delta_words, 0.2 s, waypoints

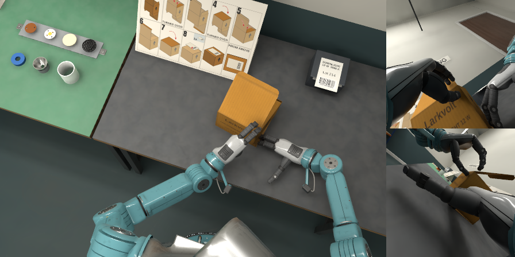R 255 1288 360, -40 87 28, -72 -49 49, 54, tips 119 18 57, 21 86 126, 4 87 126. L 183 1149 374, 68 38 63, -28 93 -25, 30, tips 15 -25 124, 21 -69 125, 4 -70 125. Base. Camera 2102, 0 95 32, 100 0 0

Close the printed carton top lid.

R down 12 near 2 tipnear 2 tipright 2 open 1t500500500i500506497m500497497 L right 1 down 1 away 2 open 1t500501500i500500500m500500500 B500500500
